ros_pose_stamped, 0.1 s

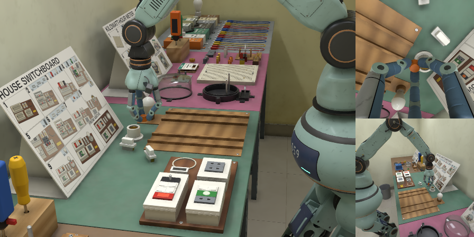R 447 -258 79, 1 -1 -100, 90 -43 1, 15, tips 0 -16 147, 14 7 146, -13 8 147. Base. Camera 613 1020 611, -19 -90 -39, -98 22 -3
pose: {position: {x: 0.4473, y: -0.2583, z: 0.0790}, orientation: {x: 0.844, y: 0.536, z: 0.000, w: 0.008}}
gripper: {position: 0.0149}
thumb: {thumb_x: 0.0000, thumb_y: -0.0156, thumb_z: 0.1467}
index: {index_x: 0.0136, index_y: 0.0072, index_z: 0.1463}
middle: {middle_x: -0.0133, middle_y: 0.0077, middle_z: 0.1465}
base: {forward: 0.0000, left: 0.0000, turn_left: 0.000}

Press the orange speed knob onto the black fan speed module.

pose: {position: {x: 0.4461, y: -0.1937, z: 0.0820}, orientation: {x: 0.844, y: 0.536, z: 0.000, w: 0.005}}
gripper: {position: 0.0004}
thumb: {thumb_x: 0.0000, thumb_y: -0.0129, thumb_z: 0.1457}
index: {index_x: 0.0088, index_y: 0.0044, index_z: 0.1438}
middle: {middle_x: -0.0095, middle_y: 0.0068, middle_z: 0.1450}
